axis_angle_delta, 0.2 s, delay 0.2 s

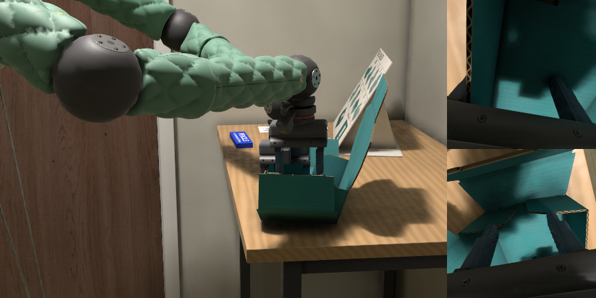R 796 39 90, 3 0 -100, -100 5 -4, 66. L 760 187 13, 3 0 -100, 100 -5 3, 80. Base. Camera 829 -1205 471, -15 96 -25, 99 15 -2

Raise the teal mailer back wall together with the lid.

right position: 0.1 0.2 -1.3; rotation: -0.01 0.98 0.21 2.2; gripper: 6.7
left position: -0.1 0.0 -0.9; rotation: 0.08 1.00 0.06 1.7
base: 0.0 0.0 0.0
